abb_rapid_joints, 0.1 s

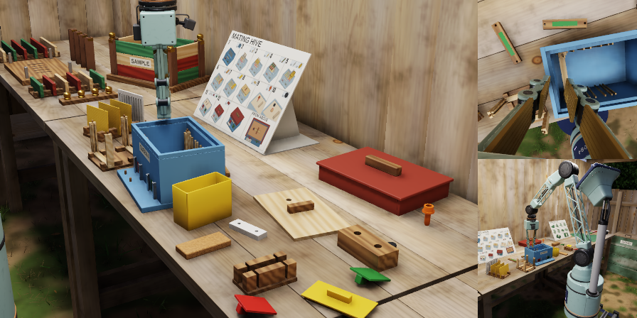R joints 29 14 124 -1 41 31, 508 -274 172, 0 -1 -100, -87 -50 1, 30. Torso joints 46. Base. Camera -807 -1092 634, 84 39 -37, 42 -91 0
MoveAbsJ [29.5,14.3,124.3,-0.9,41.1,31.5], vmax, fine, tool0;
g_MoveTo 29.9;
Set_torso [45.8];
Set_base [0.0,0.0,0.0];

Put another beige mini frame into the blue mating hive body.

MoveAbsJ [28.2,13.3,125.9,-0.5,41.0,41.5], vmax, fine, tool0;
Set_base [0.0,0.1,0.0];
